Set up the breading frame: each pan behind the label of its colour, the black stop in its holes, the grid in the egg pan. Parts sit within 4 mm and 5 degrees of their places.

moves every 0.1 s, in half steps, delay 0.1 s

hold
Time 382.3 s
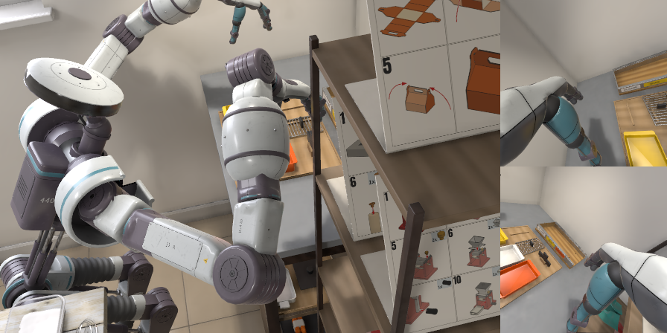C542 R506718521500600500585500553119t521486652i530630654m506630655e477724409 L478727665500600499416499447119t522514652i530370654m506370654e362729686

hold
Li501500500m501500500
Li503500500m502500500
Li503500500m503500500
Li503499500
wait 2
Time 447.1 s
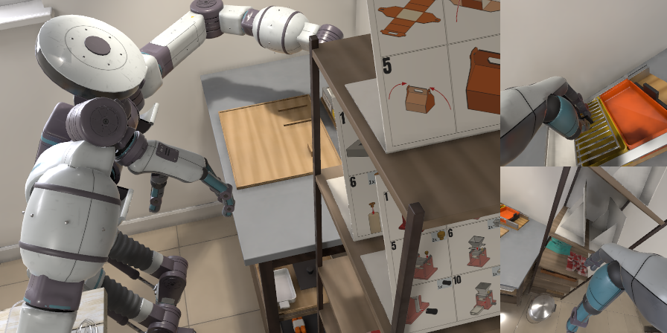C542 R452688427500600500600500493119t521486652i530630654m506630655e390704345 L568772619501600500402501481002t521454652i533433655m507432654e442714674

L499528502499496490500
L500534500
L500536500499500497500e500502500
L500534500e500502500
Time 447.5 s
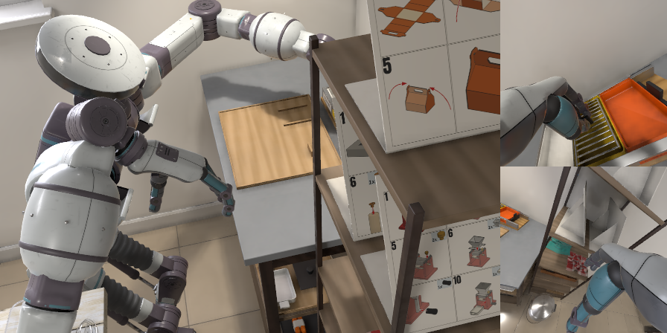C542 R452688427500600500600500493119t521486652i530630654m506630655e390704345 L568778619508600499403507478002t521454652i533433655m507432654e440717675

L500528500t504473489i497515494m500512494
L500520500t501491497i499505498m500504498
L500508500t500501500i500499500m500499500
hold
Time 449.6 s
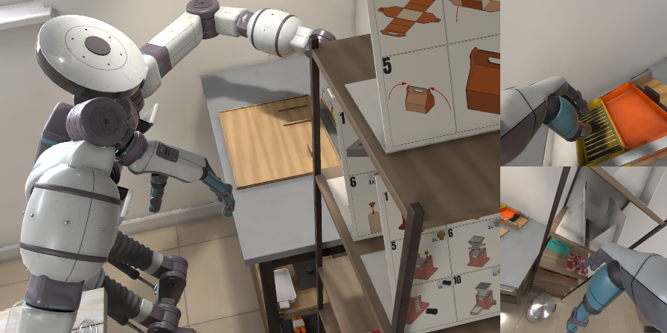C542 R452688427500600500600500493119t521486652i530630654m506630655e390704345 L566770618509600499403508478019t521462654i534423655m509423654e439715676

L431436464t500510500i500490500m500490500
L427444462
L440456469
L458470477
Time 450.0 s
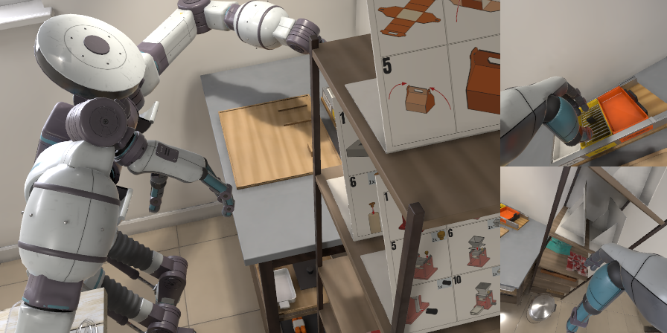C542 R452688427500600500600500493119t521486652i530630654m506630655e390704345 L552757611509600499403509478039t521471654i534412655m509412654e433712679

L479486488
hold
hold
hold
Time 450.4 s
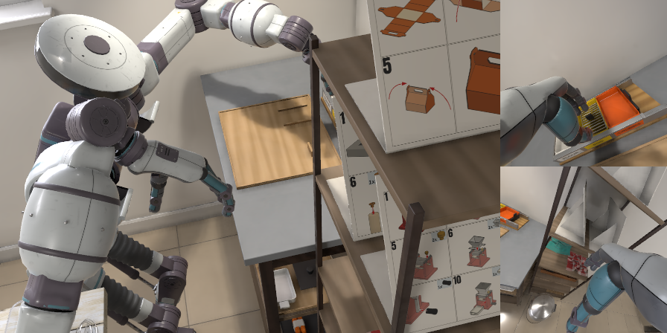C542 R452688427500600500600500493119t521486652i530630654m506630655e390704345 L548754609508600499403508478040t521472654i534412655m509412654e431711680

hold
hold
hold
hold
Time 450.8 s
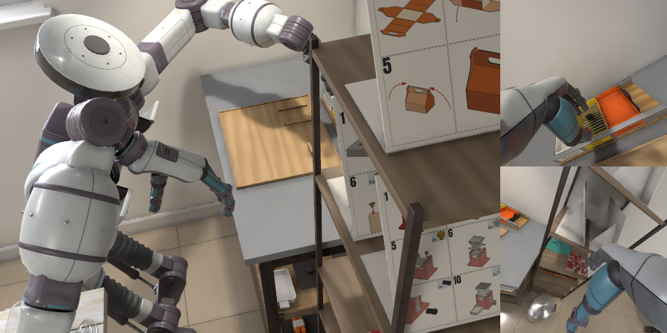C542 R452688427500600500600500493119t521486652i530630654m506630655e390704345 L548754609508600499403508478040t521472654i534412655m509412654e431711680

hold
hold
hold
hold
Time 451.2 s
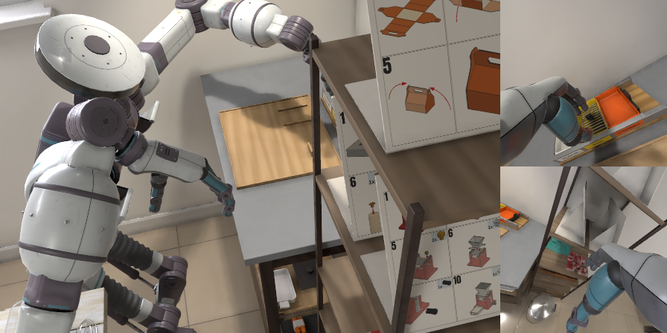C542 R452688427500600500600500493119t521486652i530630654m506630655e390704345 L548754609508600499403508478040t521472654i534412655m509412654e431711680

done
